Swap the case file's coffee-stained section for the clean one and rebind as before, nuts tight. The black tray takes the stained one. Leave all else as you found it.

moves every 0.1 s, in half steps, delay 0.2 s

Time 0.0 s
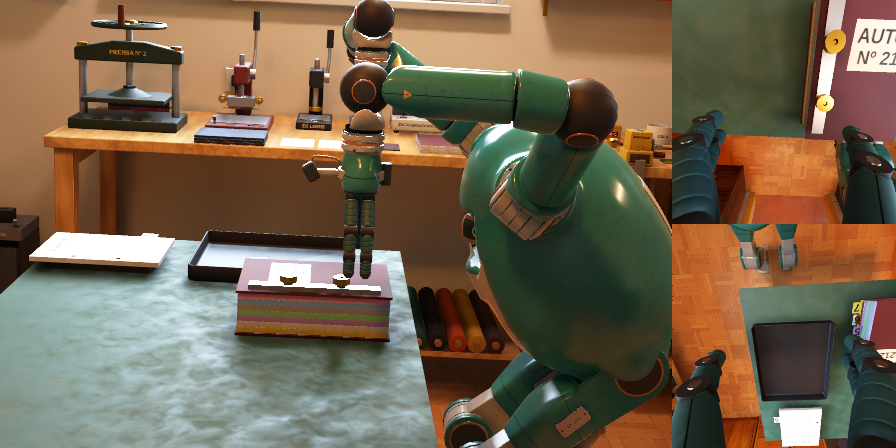C515 R518580689500600500499500400126t500425646i512574647m488574647e519539762 L513600582501600500502500600126t500575645i512426647m488426647e587545580

hold
R500494500e488514495 L500494500
R502478499e475528484 L500478500e503476503
R502462499501500502500e472526477 L500462500501500502500e504460505
R500454500e480514474 L500452500e505456503
R500454500e486506475 L502452499e501460498
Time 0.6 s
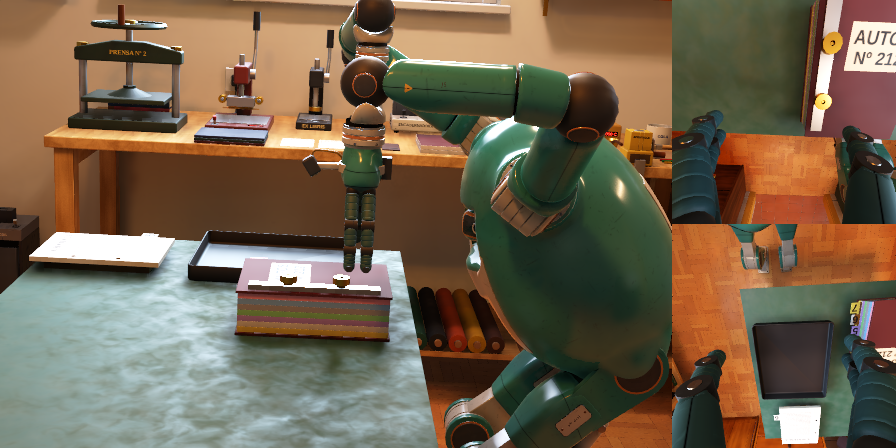C515 R518577689500600500499500400126t500425646i512574647m488574647e517542761 L513596582501600500502500600126t500575645i512426647m488426647e587543580

R498462501e491496484 L500462500e498464494
R498480501499500498500e496490495 L498480501499500498500e496474495
R498496501 L498498501
R498504501
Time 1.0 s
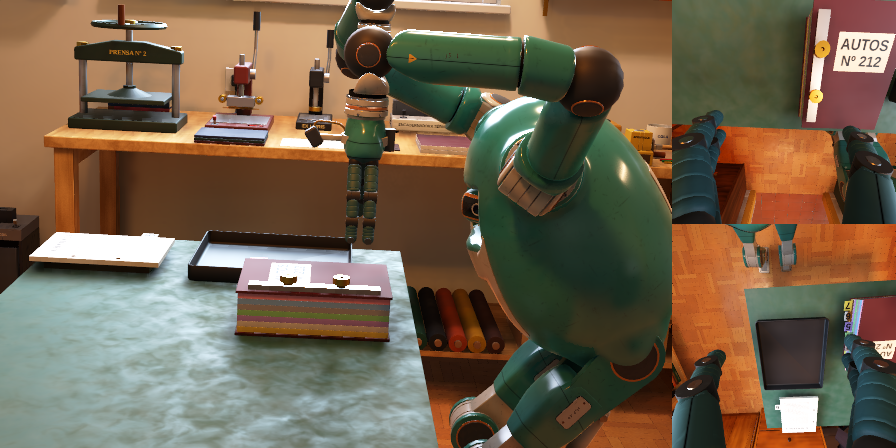C515 R518567689500600500499500400126t500425646i512574647m488574647e513543756 L513587582500600501502499600126t500575645i512426647m488426647e588534580

hold
hold
hold
hold
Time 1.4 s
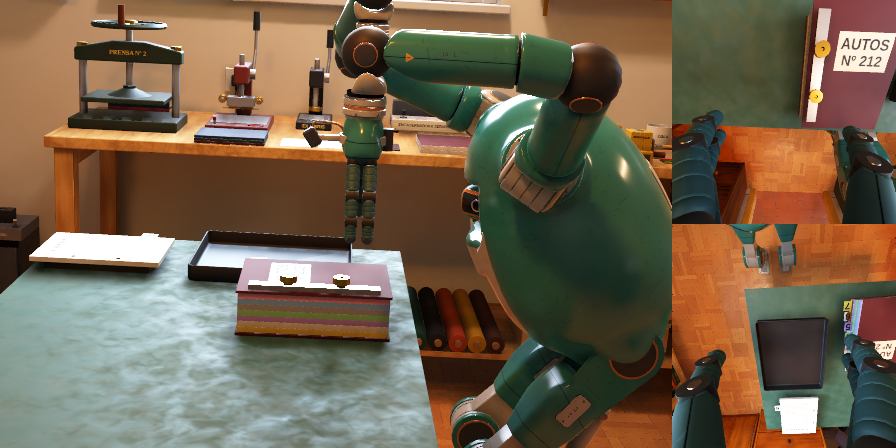C515 R518568689500600500499500400126t500425646i512574647m488574647e513543756 L513587582501600501502499600126t500575645i512426647m488426647e587533579

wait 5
B500501499
B499505497
B499511493
B498517489
B497522486
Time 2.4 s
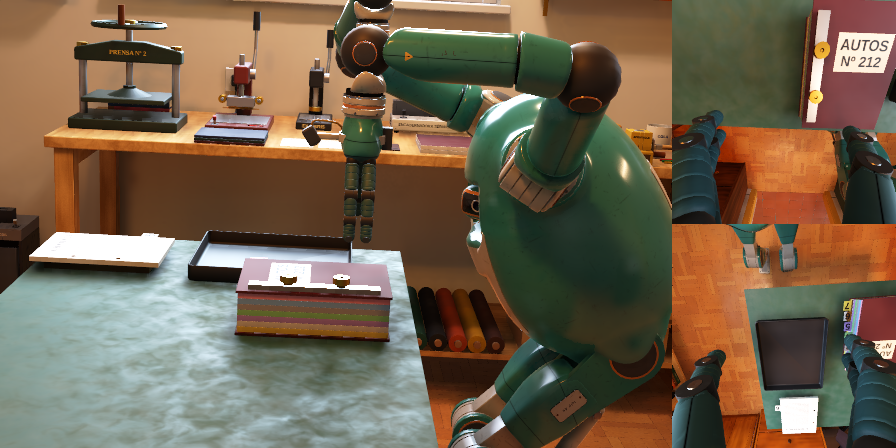C515 R518568689500600500499500400126t500425646i512574647m488574647e514543756 L512587582501600500502500600126t500575645i512426647m488426647e587532579

B497526483
B496530480
B496533478
B496535477
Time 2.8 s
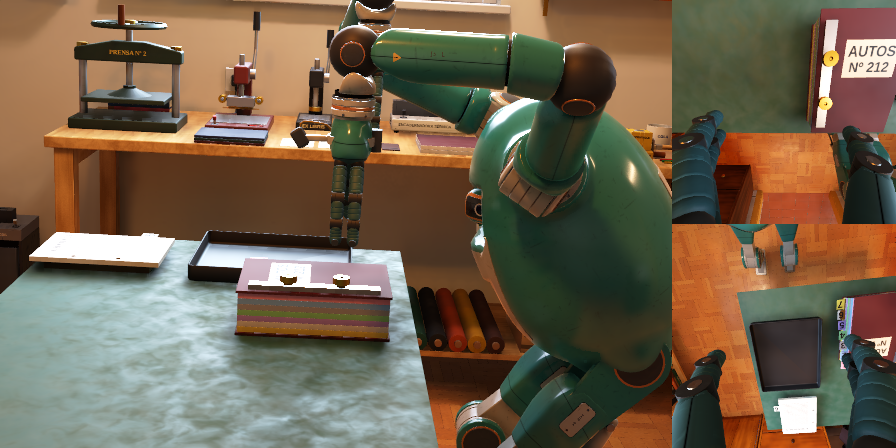C515 R518568683500600500494500400126t500425646i512574647m488574647e517543751 L508587576501600500507500600126t500575645i512426647m488426647e583532571

B496536476
B496536476
B496534477
B496532479
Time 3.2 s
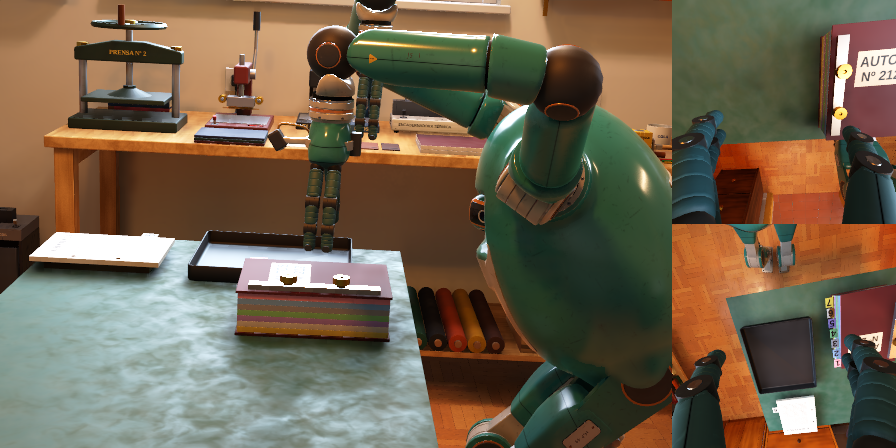C515 R518568674500600500487500401126t500425646i512574647m488574647e521543742 L500587568501600500514500599126t500575645i512426647m488426647e575532558

B497529481
B497525484
B498520487
B498514491
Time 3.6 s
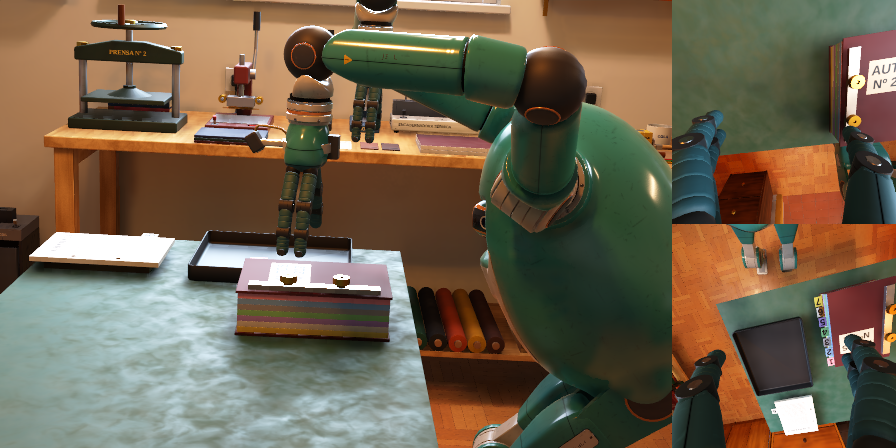C515 R518568666500600500481500402126t500425646i512574647m488574647e525543734 L493587562501600500520499598126t500575645i512426647m488426647e567532547

B499508494
hold
hold
hold
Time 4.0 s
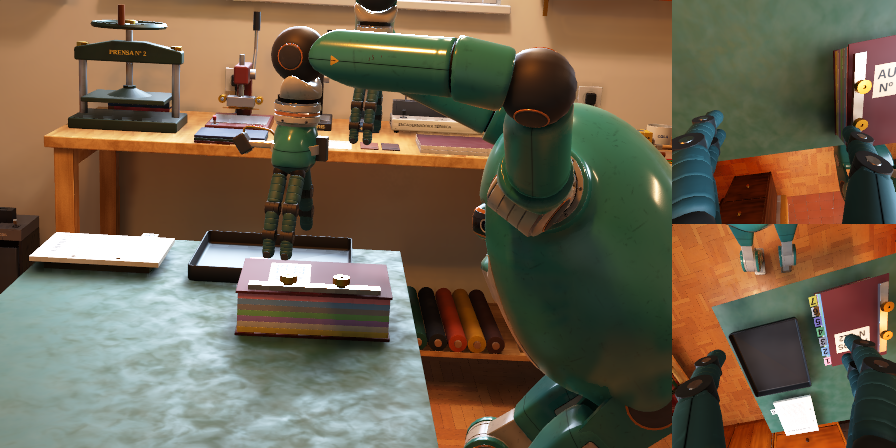C515 R518568663500600500479500402126t500425646i512574647m488574647e527543729 L490587559501600501522499597126t500575645i512426647m488426647e563533541

hold
hold
R506500513e507488519 L501502502t500494500i500506500m500506500
R513500530e514482540 L502502506499504502500t500488500i500512500m500512500
